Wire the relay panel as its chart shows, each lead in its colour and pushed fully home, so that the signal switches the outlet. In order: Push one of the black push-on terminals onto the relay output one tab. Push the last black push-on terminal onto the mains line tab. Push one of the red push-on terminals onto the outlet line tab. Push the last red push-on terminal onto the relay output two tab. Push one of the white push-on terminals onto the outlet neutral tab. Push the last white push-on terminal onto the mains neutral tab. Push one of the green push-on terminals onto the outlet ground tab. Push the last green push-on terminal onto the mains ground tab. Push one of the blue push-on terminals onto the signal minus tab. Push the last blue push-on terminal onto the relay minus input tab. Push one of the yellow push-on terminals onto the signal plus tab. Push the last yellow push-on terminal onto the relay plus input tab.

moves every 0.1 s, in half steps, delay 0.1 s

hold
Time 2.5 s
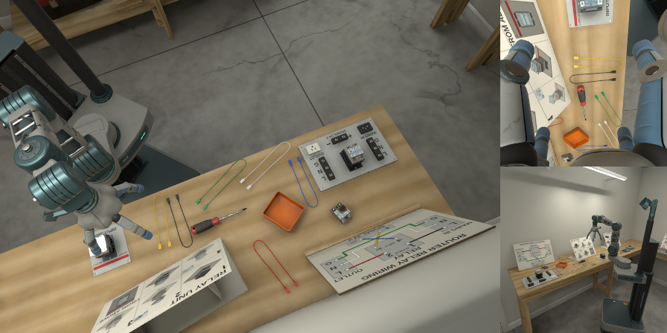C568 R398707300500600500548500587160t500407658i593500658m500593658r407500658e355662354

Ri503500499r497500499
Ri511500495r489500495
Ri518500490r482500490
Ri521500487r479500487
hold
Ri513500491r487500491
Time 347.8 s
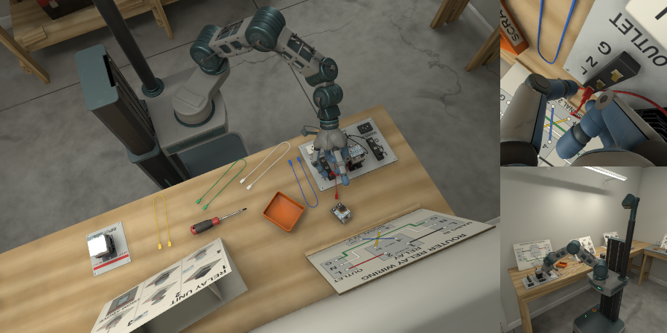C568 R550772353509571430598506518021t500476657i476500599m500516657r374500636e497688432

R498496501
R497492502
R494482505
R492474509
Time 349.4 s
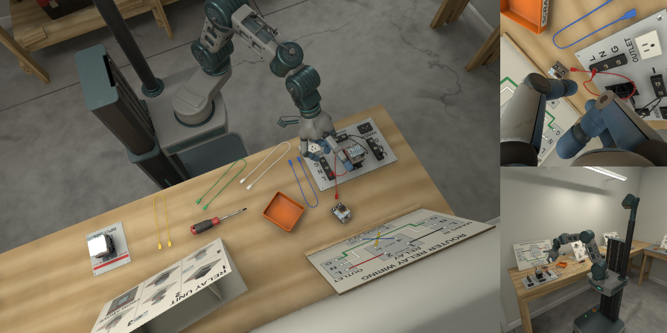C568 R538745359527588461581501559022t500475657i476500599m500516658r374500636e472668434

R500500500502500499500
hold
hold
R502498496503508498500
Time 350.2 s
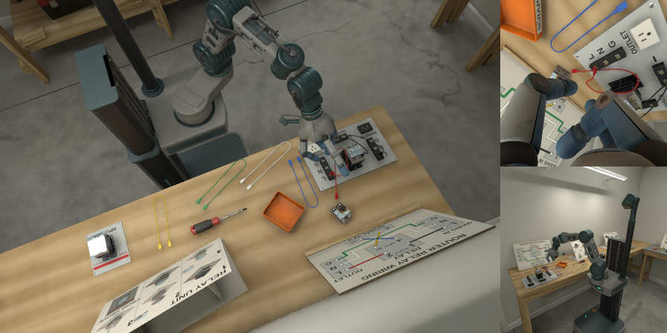C568 R539744357526590464590492543022t500475657i476500599m500516658r374500636e473668432

R508490478526562484500
R508490478524564486500
R510490477526566487500
R511488478524566489500
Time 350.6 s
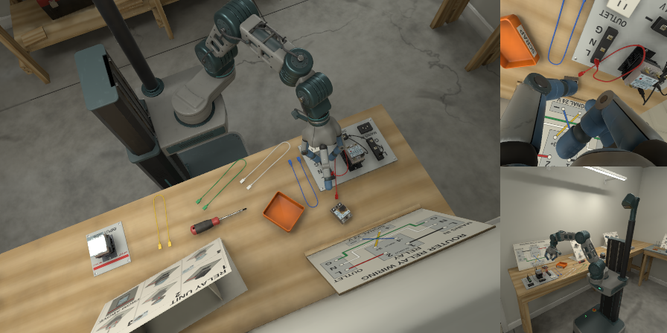C568 R541742353520593470597478496022t500475657i476500599m500516658r374500636e478671426

R510490477521566488500
R508490478520566489500
R508490478521568491500
R508490478519568492500
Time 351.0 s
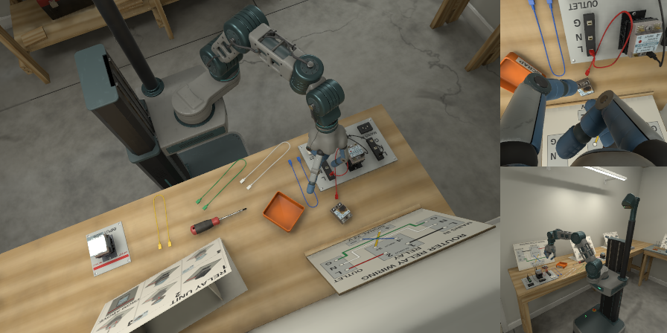C568 R542739349514596477581475447022t500475657i476500599m500516658r374500636e485673419

R509492480518568493500
R511496481516568495500
R511502481515568493500
R509510483515568493500e519524467
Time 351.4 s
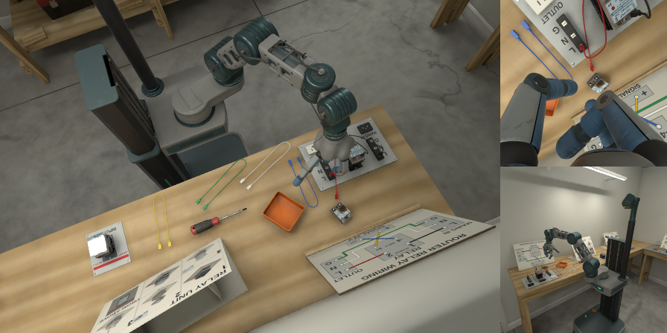C568 R544738345509598484544482412022t500475657i476500599m500516658r374500636e491676411

R507514487513570494500e520528471
R508518488513570494500
R510520487511570494500
R509520485511570494500
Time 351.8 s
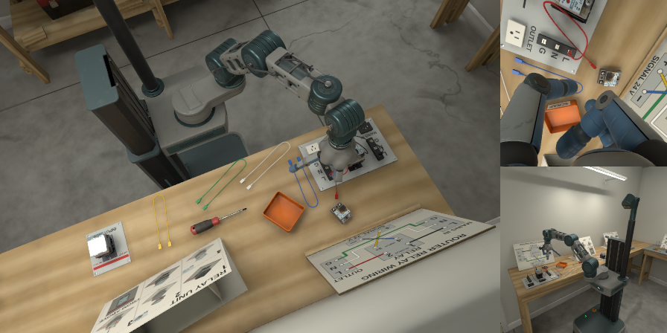C568 R546741342506599490494490401022t500475657i476500599m500516658r374500636e496681404

R511520488512570496500
R508520488512570498500
R508518488512570498500
R510518487510570500500
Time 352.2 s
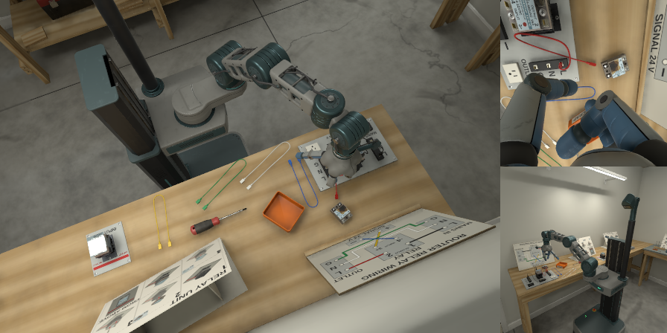C568 R548746340504600495445498416022t500475657i476500599m500516658r374500636e498686398

R508520488510570500500
R510520487510570500500
R508520488510570503500
R508520488510570503500
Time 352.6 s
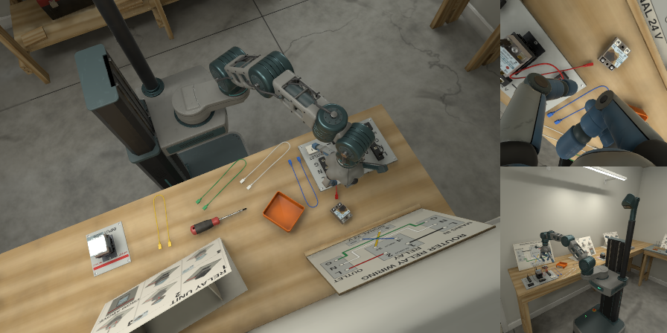C568 R550749337502600501411502454022t500475657i476500599m500516658r374500636e500686391

R508522488508568504500
R507526489507558502500
R505534493505544503500
R502542496504526502500
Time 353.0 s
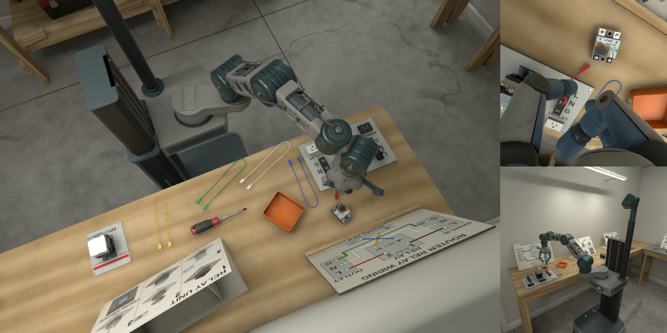C568 R552755335500600506400501498022t500475657i476500599m500516658r374500636e501685383

R502544499503512500500
R499536498
R500524500
R500510500
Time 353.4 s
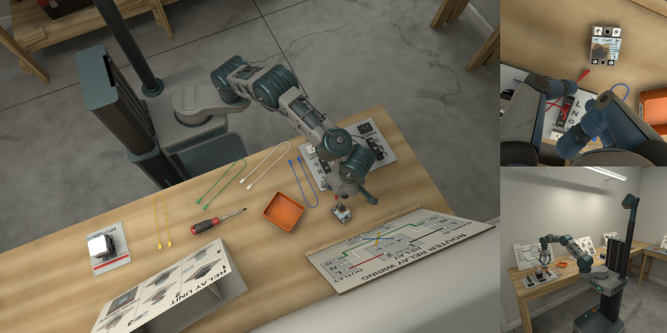C568 R552763335500600508400500507022t500475657i476500599m500516658r374500636e503687381

hold
R500500500
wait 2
R500508500
R500520500
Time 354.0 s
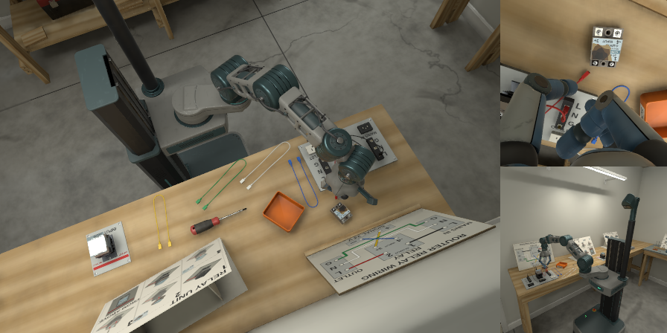C568 R552764335500600508400500506022t500475657i476500599m500516658r374500636e503688381

R500536500
R502546499497500500500e511522504
R503548500
R501544502
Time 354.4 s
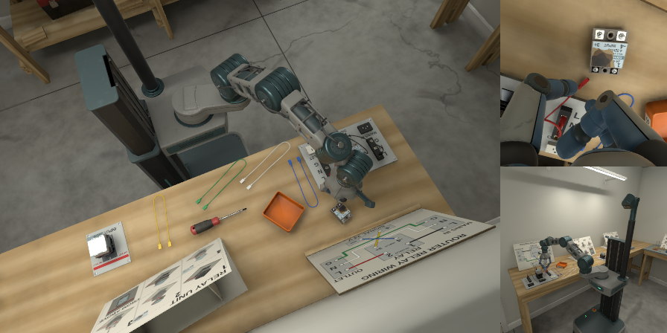C568 R552773335500600507400500506022t500475657i476500599m500516658r374500636e504692382

R500534500500500500500
R500526500
R500516500
R500510500
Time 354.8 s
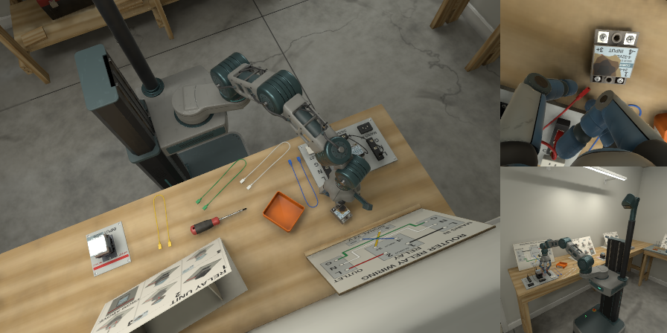C568 R552779335500600507400500506022t500475657i476500599m500516658r374500636e505693381

hold
hold
Rt500504501m500494497
hold
hold
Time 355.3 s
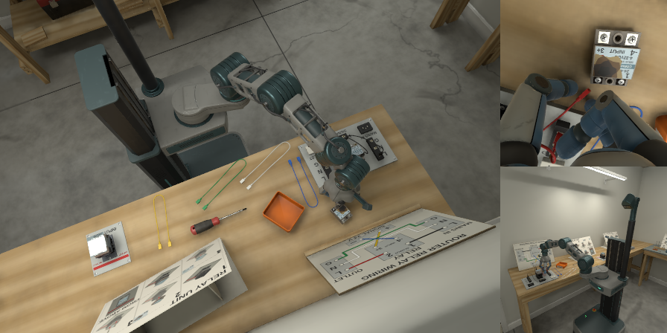C568 R553779335501600507400500506018t500477658i476500599m500514656r374500636e505694381

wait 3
Rm500499500
hold
hold
R500504500
R500502500
R500502500
hold
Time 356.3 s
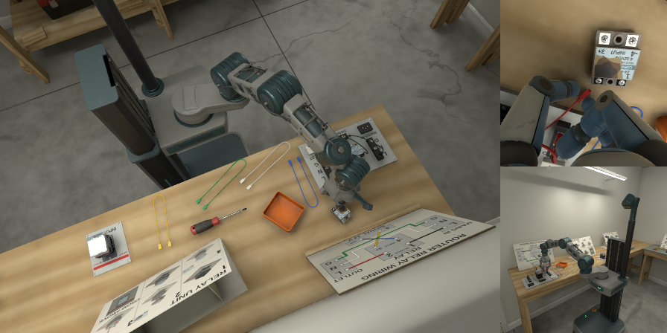C568 R553779335501600507400500506011t500479658i476500599m500509655r374500636e505694381

hold
Rt500504501m500497500
hold
Rm500497500
Rm500498500
hold
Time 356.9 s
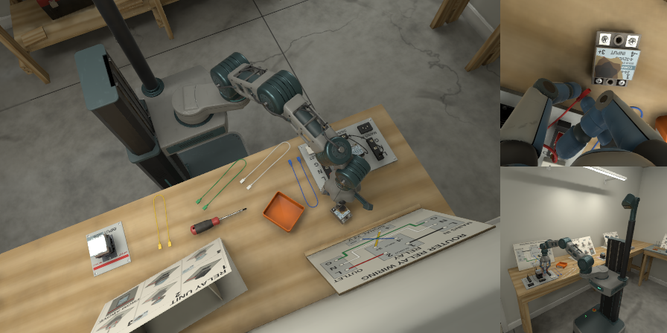C568 R553779334501600507400501506005t500483659i476500599m500507655r374500636e505694381

hold
hold
hold
hold
R501500502
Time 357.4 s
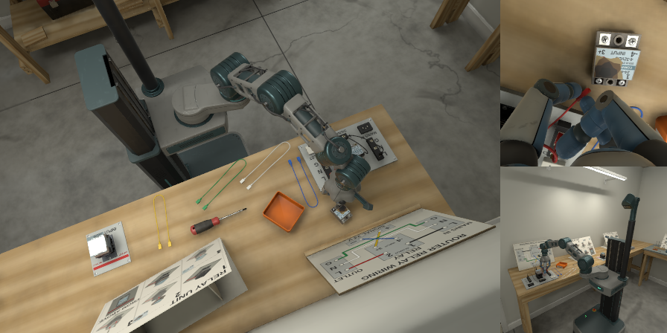C568 R553779334501600507400501506004t500483659i476500599m500506655r374500636e505694381

R503498500
R504498499t500501500
R503500500t500502500
hold
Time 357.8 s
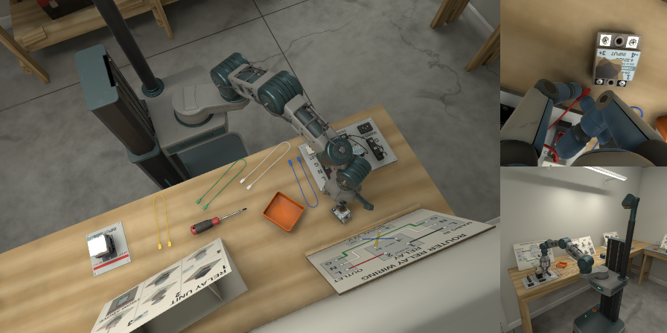C568 R553779334501600507400500506004t500483659i476500599m500506655r374500636e506694381

hold
Rt500502500m500498499
Rt500502500
Rt500503500m500497499
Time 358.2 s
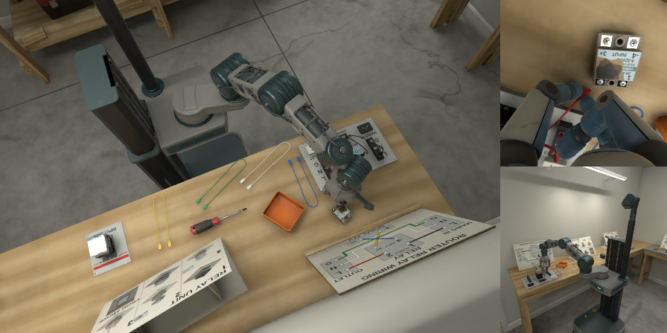C568 R554779334501600507400500506003t500484660i476500599m500506655r374500636e506694381

Rt500506498
Rt500509496m500498499
Rt500510495
Rt500510495m500499499
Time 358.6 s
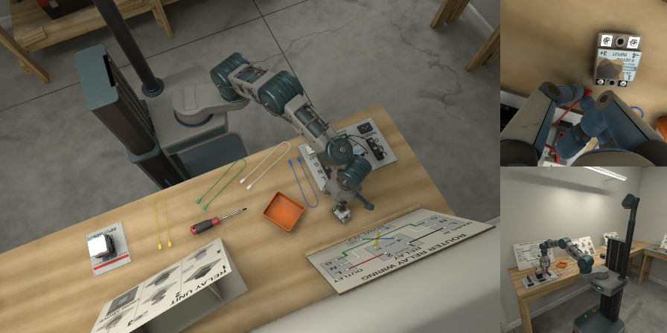C568 R554779335500600507400500506000t500487659i476500599m500506655r374500636e506694381

Rt500509495
Rt500508495
Rt500504497m500497498
Rt500500499m500495497
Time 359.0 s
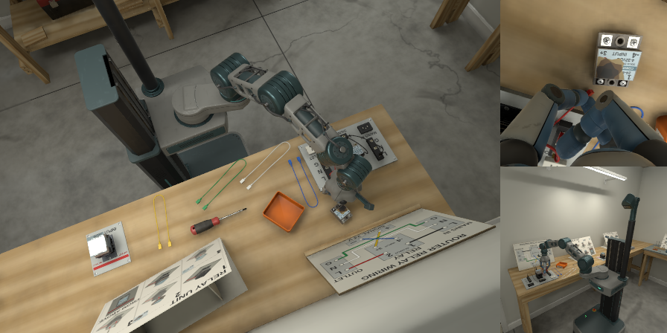C568 R554779335500600507400500506000t500496655i476500599m500508656r374500636e506694381

Rt500496502
hold
hold
hold
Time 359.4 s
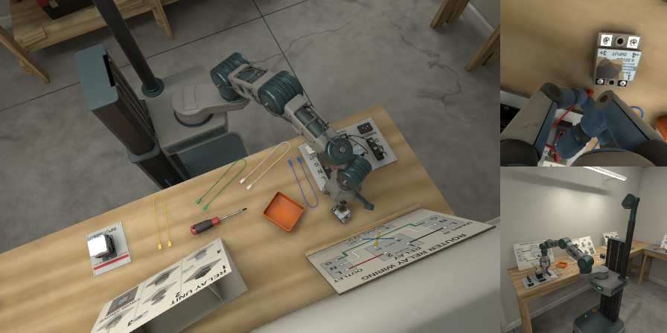C568 R554779335500600507400500506000t500493656i476500599m500506655r374500636e506694381

R500504500t500499501m500500501
Rt500500501
R506504501500494500500t500501501
R512504503500488500500t500501500m500501501
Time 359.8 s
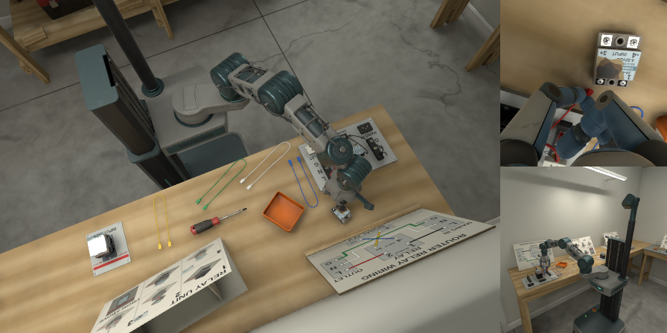C568 R554778335500600507400500506000t500491657i476500599m500506655r374500636e506694381

R518506506500484500500t500502499
R521508507500480500500t500502498
R522506508500478500500t500501499m500500499
R523508510500478500500m500498499
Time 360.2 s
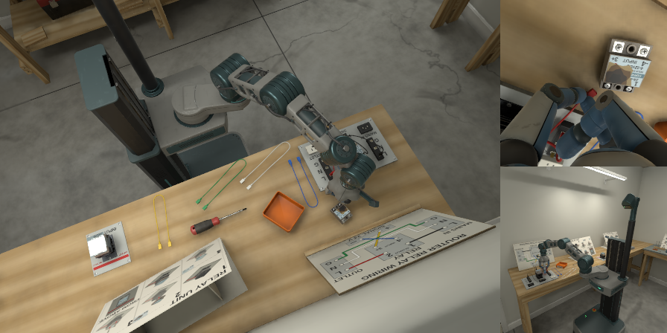C568 R556778335500600507400500496000t500492657i476500599m500507656r374500636e508695380

R524508511502478499500m500498499
R519500508502480499500
R516498508500482500500m500498499
R512500506500486500500
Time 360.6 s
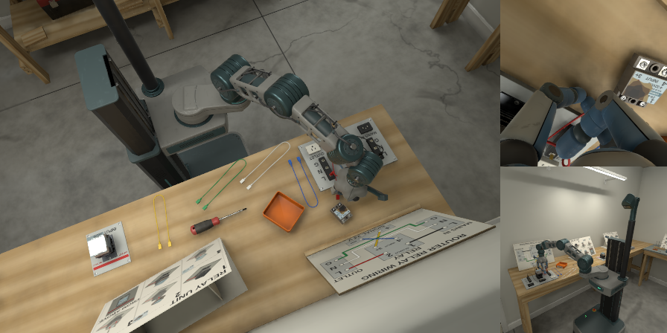C568 R561779337499600507402500480000t500491657i476500599m500507656r374500636e510697380

R507500505
R501498502499498498500
R501496502
R501492502
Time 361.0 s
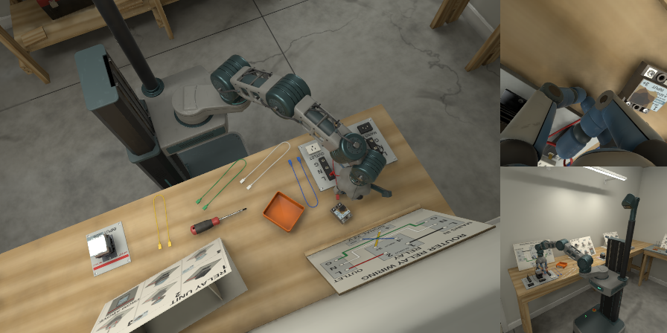C568 R562779338498600507403500474000t500491657i476500599m500507656r374500636e511697381

hold
hold
hold
hold
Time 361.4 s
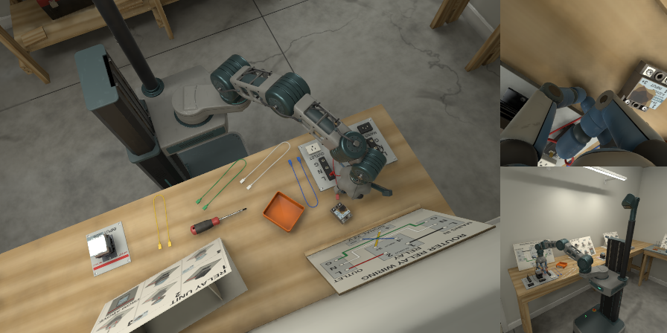C568 R562778338499600506403500474000t500491657i476500599m500507656r374500636e511697381

R498490501501500502500t500486496i536500552m500517494r502500502
R497478502504500502500t500480484i614500560m500526472
R494472505507498502500t500477472i646500530r502500502
R492472509511498501500m500514478
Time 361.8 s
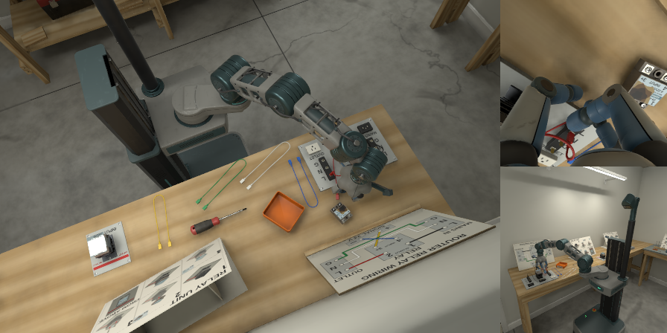C568 R562776339498600507403500474018t500481652i502500644m500518649r375500637e511696381

R488474514515498503500t500497485m500499491
R484478515518498506500t500507495m500492497
R484484512517498505500t500511498m500487499
R486490508511500501500t500512500i502500498m500489500
